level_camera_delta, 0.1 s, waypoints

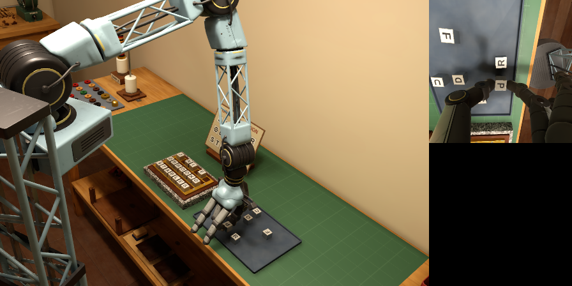R 100 1038 1070, -3 100 -2, -79 -4 -61, 20, tips 0 -23 176, 30 112 166, 0 21 178, -30 116 165. Camera 1094, 3 56 83, 100 -5 0

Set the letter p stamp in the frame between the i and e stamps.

R490461526500467501486t500503499i500499502m500496499r500502497
